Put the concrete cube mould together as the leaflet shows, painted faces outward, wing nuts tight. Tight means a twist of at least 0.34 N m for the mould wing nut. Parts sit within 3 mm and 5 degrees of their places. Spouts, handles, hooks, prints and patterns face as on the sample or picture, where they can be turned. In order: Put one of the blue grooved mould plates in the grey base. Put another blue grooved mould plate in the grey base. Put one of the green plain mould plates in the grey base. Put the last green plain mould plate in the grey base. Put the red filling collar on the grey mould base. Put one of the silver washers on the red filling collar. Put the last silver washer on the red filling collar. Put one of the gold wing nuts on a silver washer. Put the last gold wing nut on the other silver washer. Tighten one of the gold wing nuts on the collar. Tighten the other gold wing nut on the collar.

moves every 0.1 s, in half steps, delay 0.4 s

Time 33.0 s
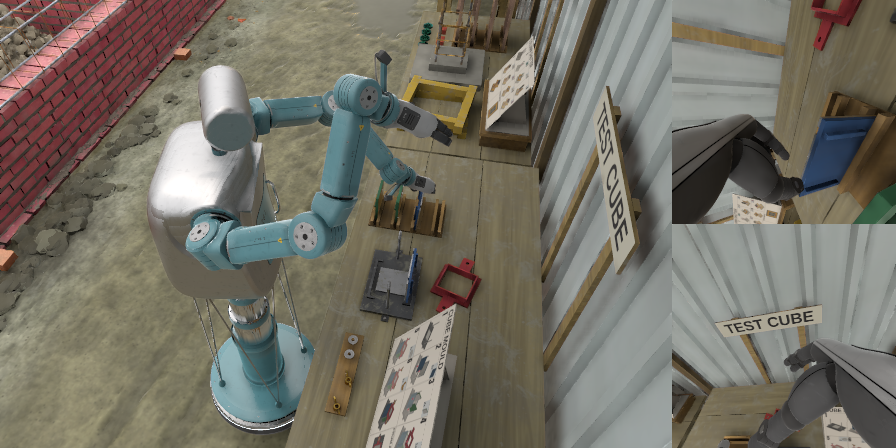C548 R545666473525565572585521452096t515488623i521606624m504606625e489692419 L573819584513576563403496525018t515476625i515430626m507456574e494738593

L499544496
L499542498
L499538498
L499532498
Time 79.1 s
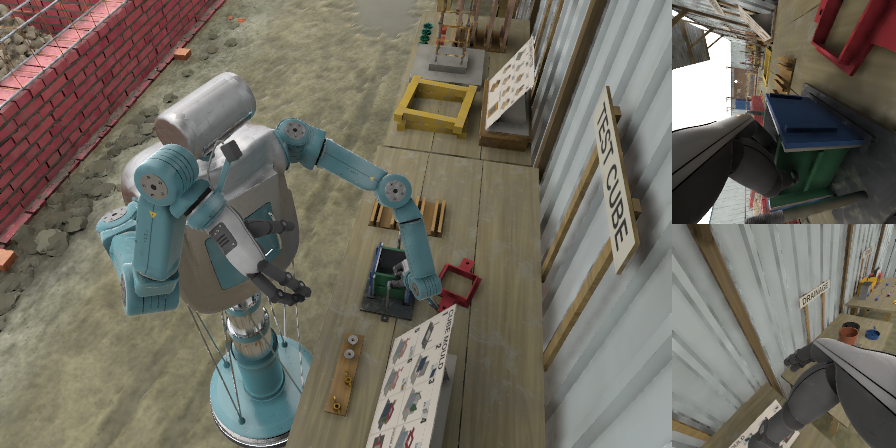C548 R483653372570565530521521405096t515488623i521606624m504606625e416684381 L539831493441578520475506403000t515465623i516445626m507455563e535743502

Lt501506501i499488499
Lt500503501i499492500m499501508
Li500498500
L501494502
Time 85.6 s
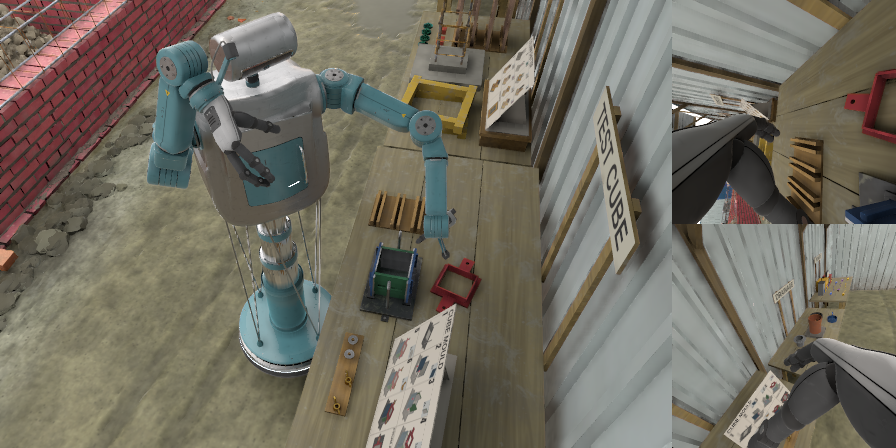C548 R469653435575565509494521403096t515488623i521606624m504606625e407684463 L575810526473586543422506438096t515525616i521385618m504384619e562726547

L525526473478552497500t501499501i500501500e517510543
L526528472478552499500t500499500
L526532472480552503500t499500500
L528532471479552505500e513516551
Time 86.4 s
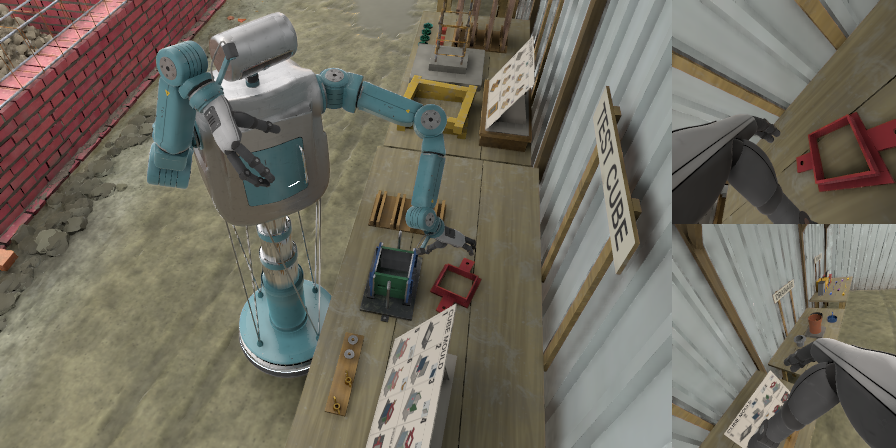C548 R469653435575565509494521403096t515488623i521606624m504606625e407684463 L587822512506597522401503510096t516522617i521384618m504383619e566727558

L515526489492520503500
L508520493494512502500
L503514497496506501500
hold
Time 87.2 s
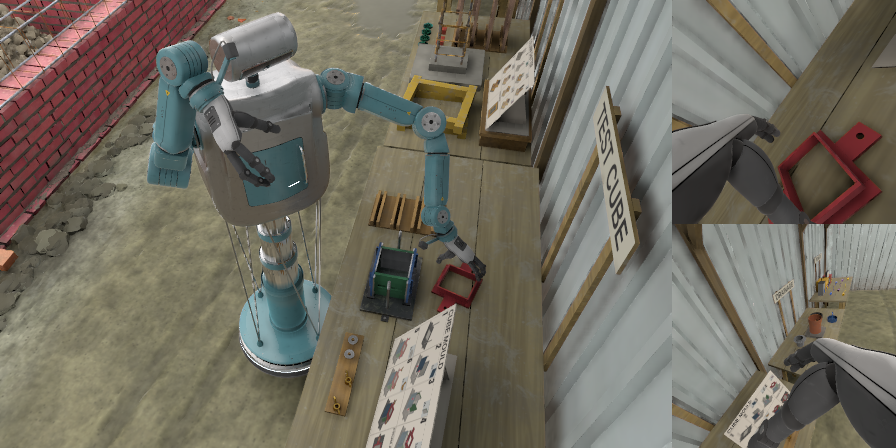C548 R469653435575565509494521403096t515488623i521606624m504606625e407684463 L595834504505600503414502551096t515522617i521384618m504383619e567733565

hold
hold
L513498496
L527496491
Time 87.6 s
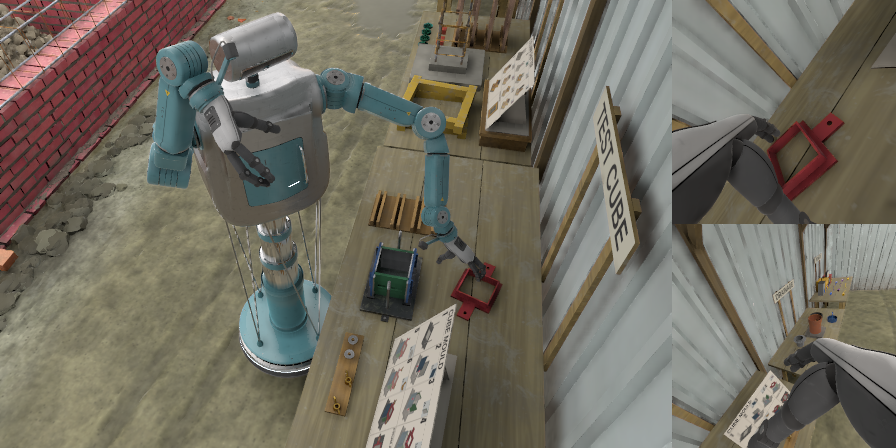C548 R469653435575565509494521403096t515488623i521606624m504606625e407684463 L595834504505600503414502551096t515522617i521384618m504383619e567734565

L537494485500502500500
L547494482
L549494482500502500500
L543498483
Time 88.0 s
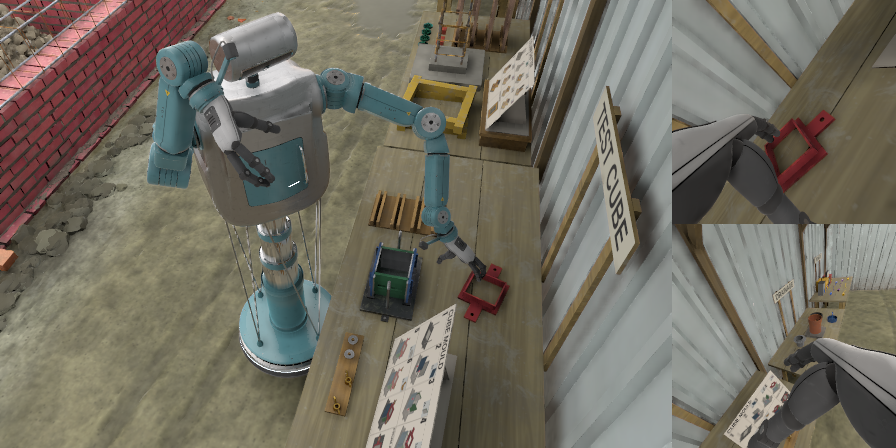C548 R469653435575565509494521403096t515488623i521606624m504606625e407684463 L596834504505600503414502551096t515522617i521384618m504383619e567734565

L532502487
L520506491
L509506497
hold
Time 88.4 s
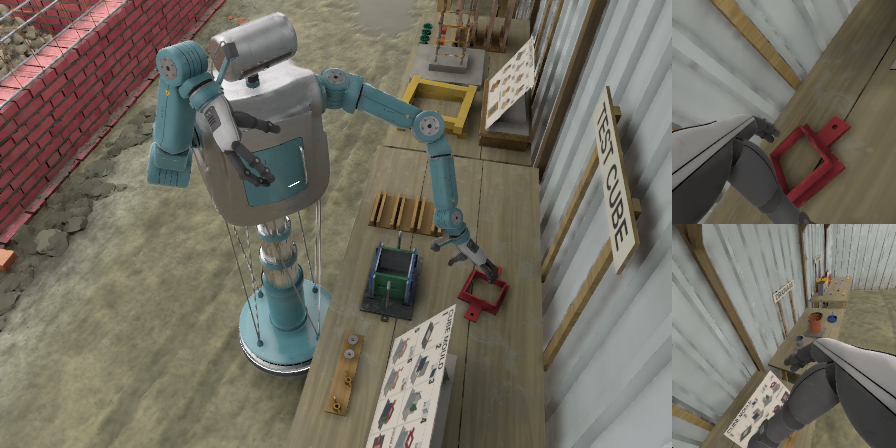C548 R469653435575565509494521403096t515488623i521606624m504606625e407684463 L605833500504600503414502552096t515522617i521384618m504383619e565734561

hold
hold
L515498495500502500500
L530496490
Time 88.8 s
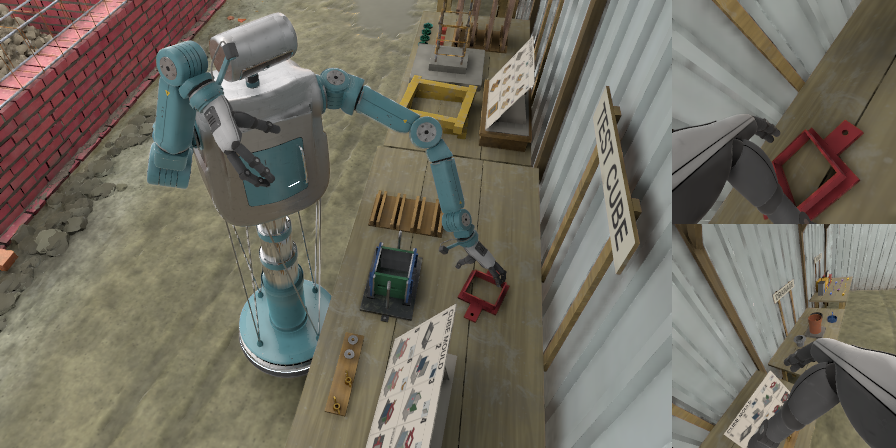C548 R469653435575565509494521403096t515488623i521606624m504606625e407684463 L610834499504600503415502552096t515522617i521384618m504383619e563736557

L536498488499502498500
L530502490e482528483
L517504494
hold
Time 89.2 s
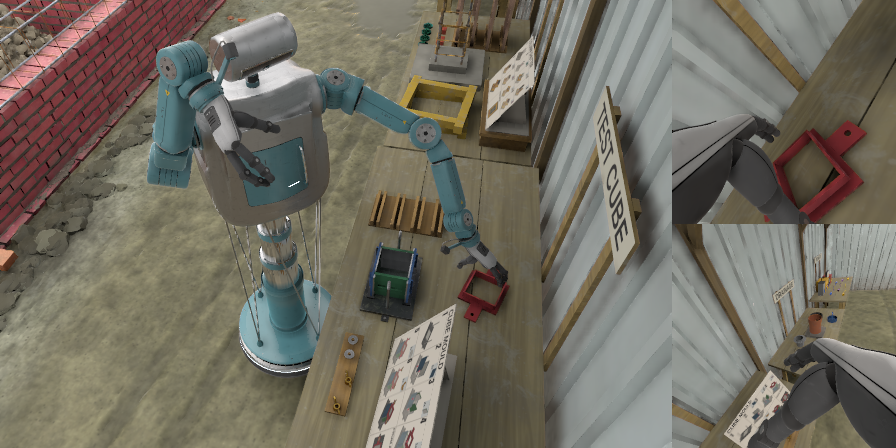C548 R469653435575565509494521403096t515488623i521606624m504606625e407684463 L612834498504600503415502553096t515522617i521384618m504383619e563737557

hold
hold
L503512501
L503526503
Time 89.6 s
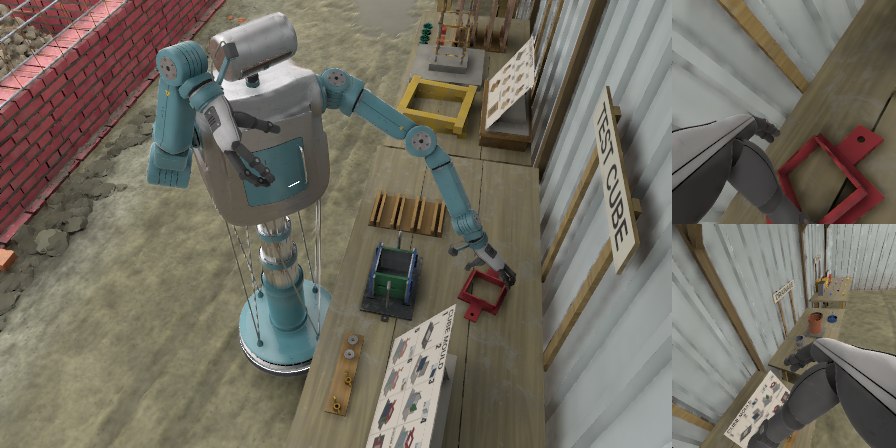C548 R469653435575565509494521403096t515488623i521606624m504606625e407684463 L617834496505600503415503553096t515522617i521384618m504383619e560741553

L503532501
L505528496
L502524499500498500500e440558467
L499516504e461536479
Le485512494
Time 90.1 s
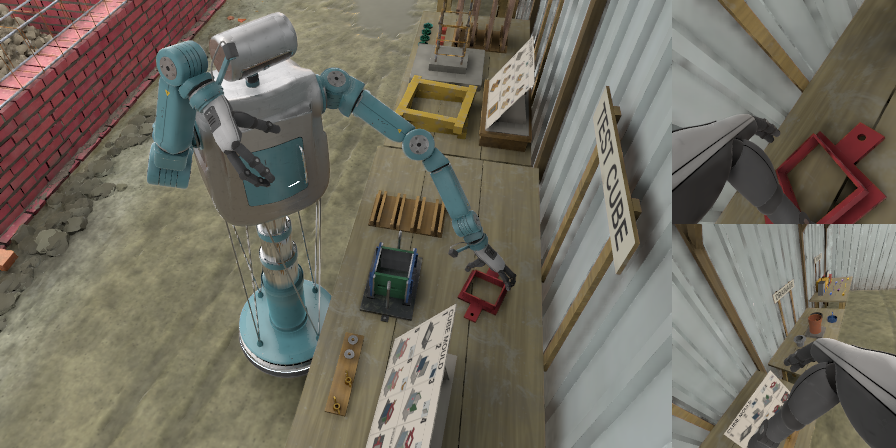C548 R469653435575565509494521403096t515488623i521606624m504606625e407684463 L617837497505600503415503553096t515522617i521384618m504383619e557744552

hold
hold
L500500500
hold
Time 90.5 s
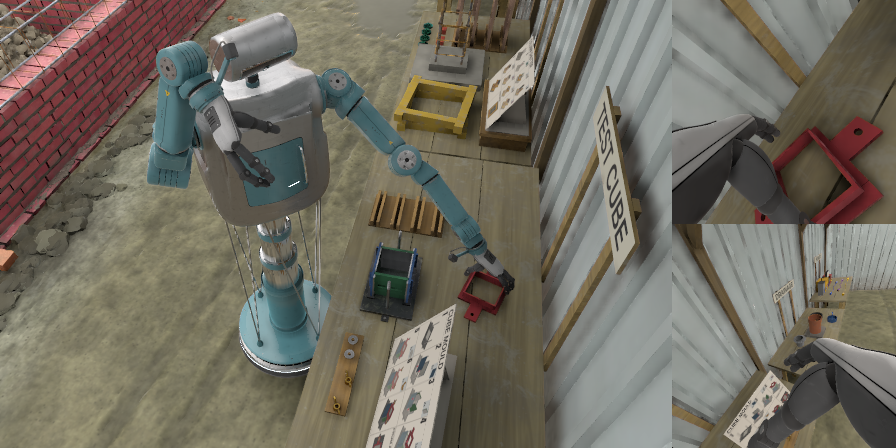C548 R469653435575565509494521403096t515488623i521606624m504606625e407684463 L617842497504600503415502552096t515522617i521384618m504383619e548755546

hold
R500502500 Le513490508
R500504500 L500498500e527480516
R500508500 Le531478517
R500510500 Le530480513
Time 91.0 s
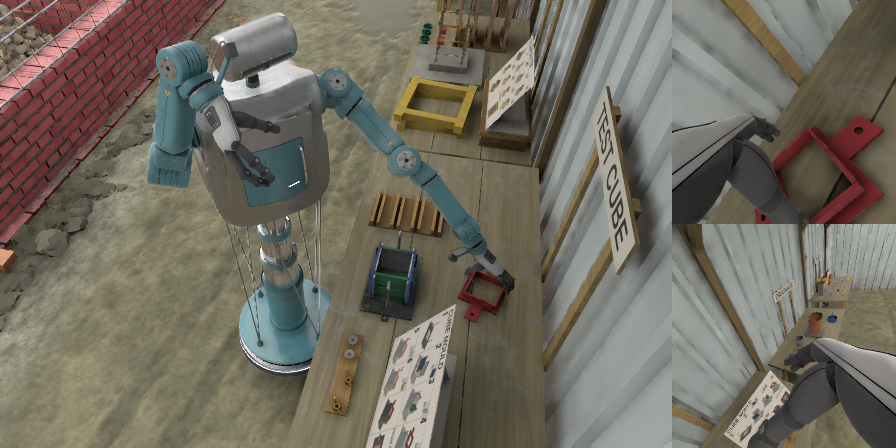C548 R469653435575565509494521403096t515488623i521606624m504606625e407684463 L618842497505600503415502552096t515522617i521384618m504383619e548755546

R499514498 Le527482512
R499516498e497514499 Le527484512
R500518500e497516497 Le525486513
R500520500e497518497 Le523490513
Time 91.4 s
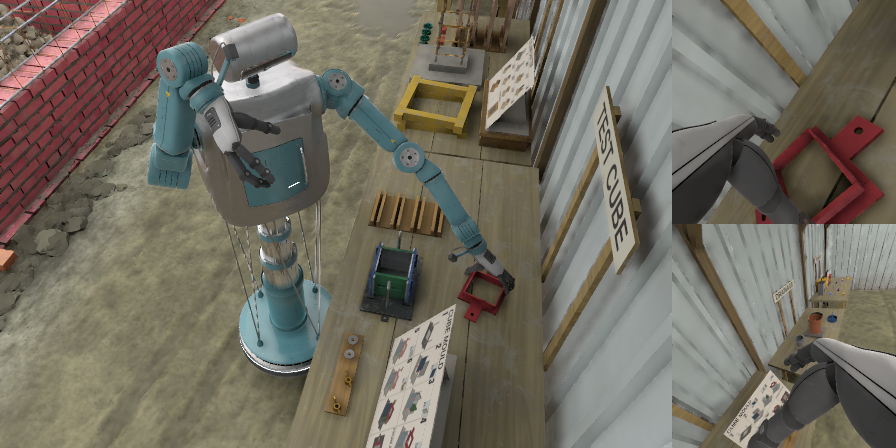C548 R469654435575565509494521403096t515488623i521606624m504606625e407685463 L618842497505600503415503552096t515522617i521384618m504383619e552752549

R500520500e499520496 L501500502e522492514
R500522500e499522498 Le522494514
R500522500e499522496 Le519496513
R500522500e499522496 Le516498511
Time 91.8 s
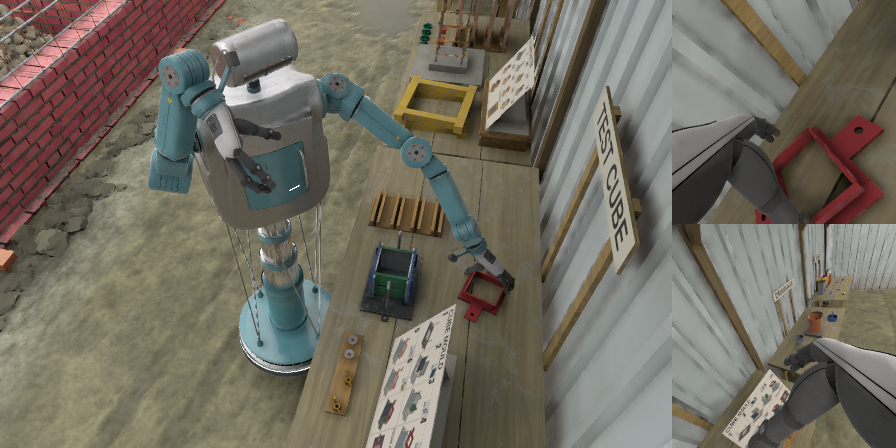C548 R469657435575565509494521403096t515488623i521606624m504606625e407688463 L618842497505600503415503552096t515522617i521384618m504383619e558749551

R500520500e499520496 Le515498512
R501520502e499518496 L498500501e512500511
R501518502e499516496 Le512502511
R500516500e499516498 Le509502508
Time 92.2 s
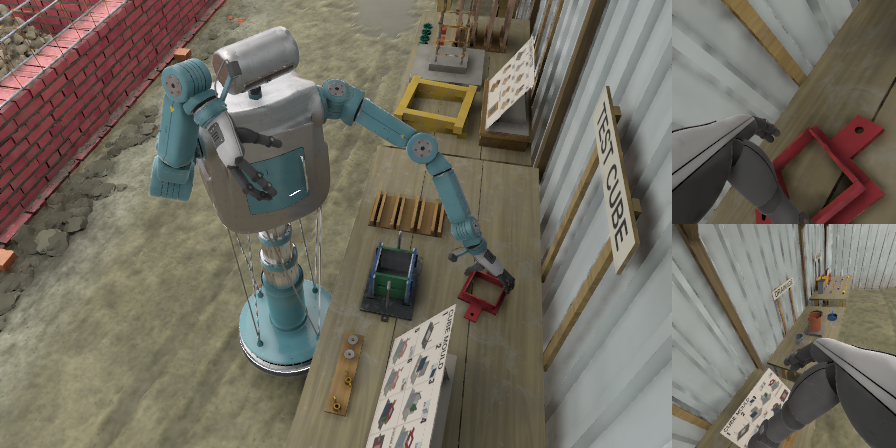C548 R469662435575565509494521403096t515488623i521606624m504606625e406693462 L618842497505600503415503552096t515522617i521384618m504383619e562748554

R499514498e499512498 Le508502506
R500510500
Re497506499 L500502500e503502503
R498504501
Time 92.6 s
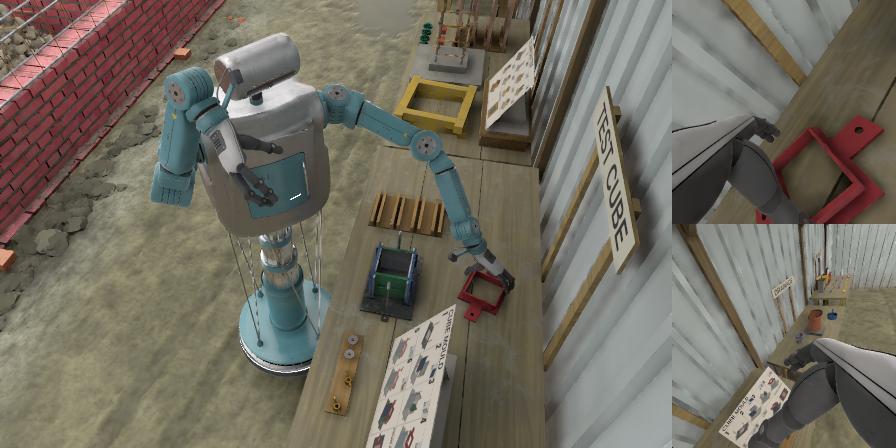C548 R469666435575565509494521403096t515488623i521606624m504606625e406697461 L618841497505600503415503552096t515522617i521384618m504383619e565748556

R500502500
R500500500
hold
hold
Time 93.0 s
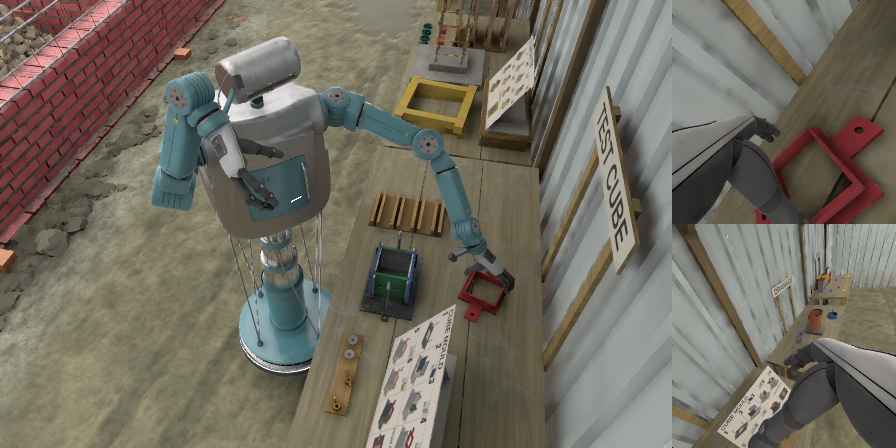C548 R469669435575565509494521403096t515488623i521606624m504606625e406699461 L618842497505600503415503552096t515522617i521384618m504383619e566748557

L499514498
L499528498e490530495
L499536498
L500536500
L500530500
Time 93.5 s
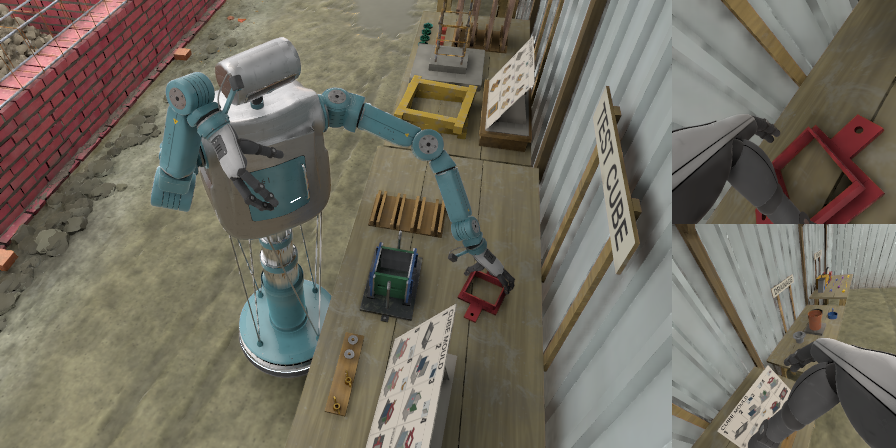C548 R469669435575565509494521403096t515488623i521606624m504606625e406699461 L618842497505600503415503552096t515522617i521384618m504383619e566748557

L500524500
L500514500
hold
hold
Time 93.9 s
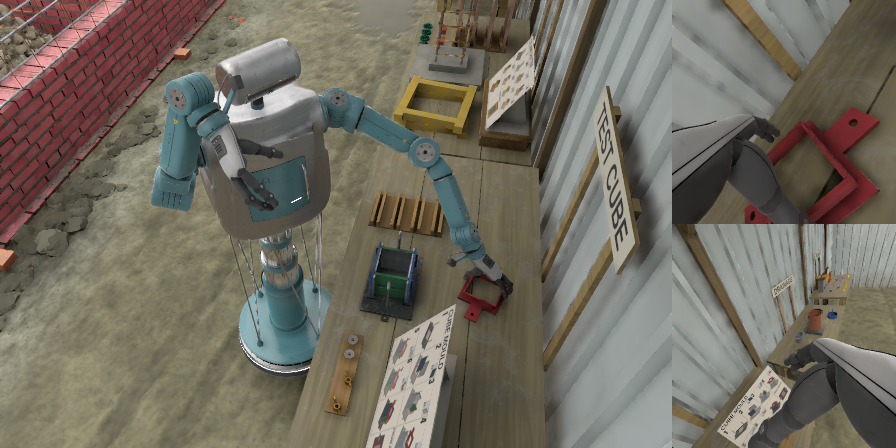C548 R469669435575565509494521403096t515488623i521606624m504606625e406699461 L618848497505600503415502552096t515522617i521384618m504383619e563755555

hold
Lt500495503i500504503m500505503
hold
Li500505503m500505503
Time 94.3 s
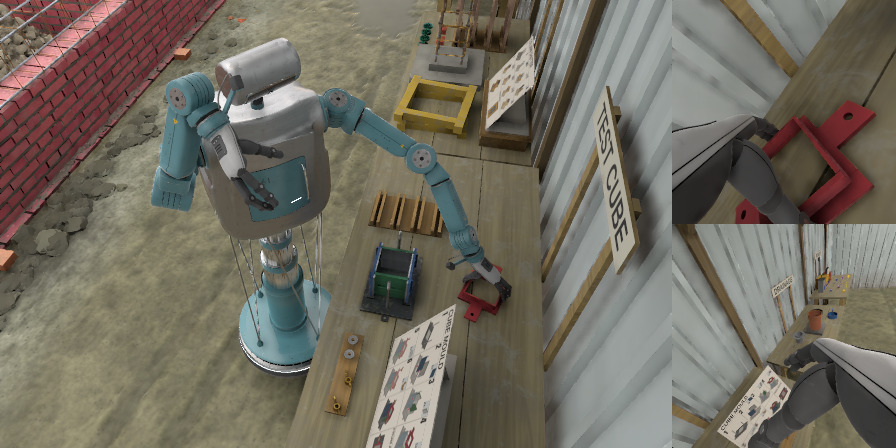C548 R469669435575565509494521403096t515488623i521606624m504606625e406699461 L618852497505600503415503552096t515522617i521384618m504383619e561758553

Li500506504m500505503
Li500501501m500505503
Lt500494503i500501500m500505502
Lt500499500m500501500
Lt501493502i500509503m500502500
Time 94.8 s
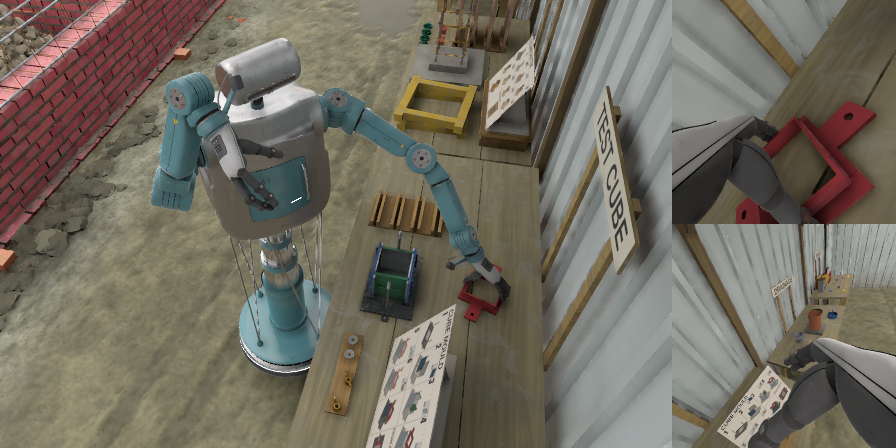C548 R469669435575565509494521403096t515488623i521606624m504606625e406699461 L618851497505600503415503552096t515519620i521388621m504388622e561758553

hold
Lm500503501
Li500505503
Lt500494502i500506503
Li500509503
Lt500493502i499512504
hold
